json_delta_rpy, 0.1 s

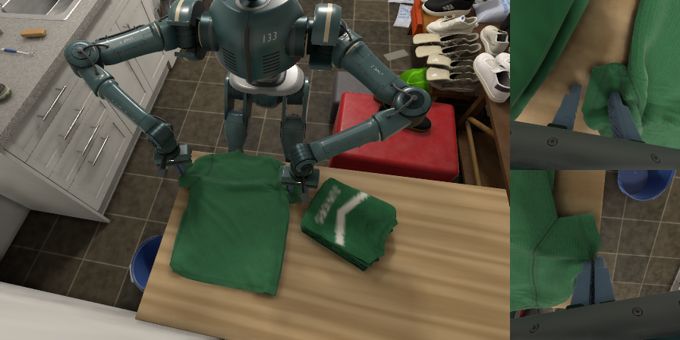R 404 -215 852, 1 1 -100, 30 -95 -1, 2. L 412 193 835, 0 -1 -100, 2 -100 1, 36. Base. Camera 837 200 1738, -46 -16 -87, -19 98 -8

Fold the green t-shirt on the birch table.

{"right": {"grip": 0.00}, "left": {"grip": 0.29}}
